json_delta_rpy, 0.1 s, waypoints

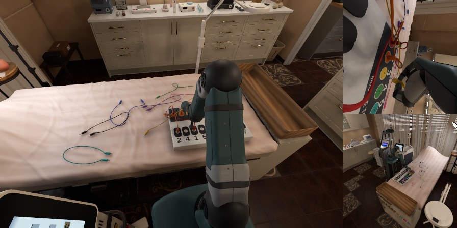R 639 -113 98, 46 -61 -64, 80 60 0, 0, tips 17 34 107, 19 54 109, 6 45 63. Base. Head -12 49. Camera 16 156 798, 64 -14 -75, -21 -98 0

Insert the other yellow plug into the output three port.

{"arm": {"position": {"x": 5.8, "y": 2.0, "z": -12.2}, "rotation": {"roll": 0.6, "pitch": 0.3, "yaw": -0.2}, "thumb": {"thumb_x": 2.3, "thumb_y": 20.1, "thumb_z": -12.6}, "index": {"index_x": 5.9, "index_y": -24.0, "index_z": -22.9}, "middle": {"middle_x": 0.0, "middle_y": 0.0, "middle_z": -0.1}}, "base": {"forward": 0.2, "left": 0.0, "turn_left": 0.0}, "head": {"pan": 0.0, "tilt": -0.6}}
